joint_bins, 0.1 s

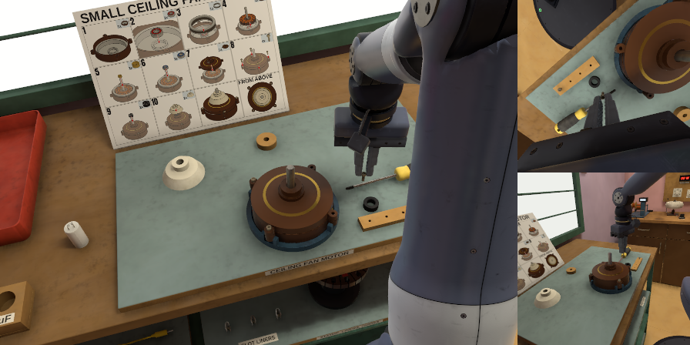R joints 32 26 100 0 53 7, 391 -206 105, 0 -1 -100, 62 79 -1, 8. Torso joints 436. Base. Camera 22 190 674, 61 -31 -73, -53 -84 -8

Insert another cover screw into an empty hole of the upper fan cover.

119 132 118 129 134 157 0 128 128 128 128
